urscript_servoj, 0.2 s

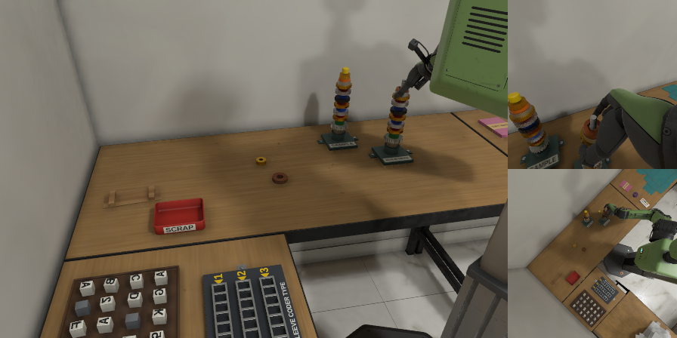R joints -15 38 130 -80 99, 435 -332 224, 47 20 -86, 40 -92 1, 36, tips 17 12 121, 15 83 124, 6 44 67, -10 41 59. Torso joints 804. Base. Camera -228 664 704, 68 -47 -56, -58 -82 -2
servoj([-0.2545, 0.6608, 2.2661, -1.3919, 1.7271])
rq_move(158)
set_thumb([0.017, 0.012, 0.121])
set_index([0.015, 0.083, 0.124])
set_middle([0.006, 0.044, 0.067])
set_ring([-0.010, 0.041, 0.059])
set_torso([0.804])
set_base([0.000, 0.000, 0.0000])

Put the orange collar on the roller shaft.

servoj([-0.2564, 0.6542, 2.2620, -1.3861, 1.7270])
rq_move(72)
set_thumb([0.017, -0.011, 0.124])
set_index([0.015, 0.103, 0.125])
set_middle([0.006, 0.044, 0.073])
set_ring([-0.010, 0.040, 0.065])
set_base([0.000, 0.000, -0.0004])
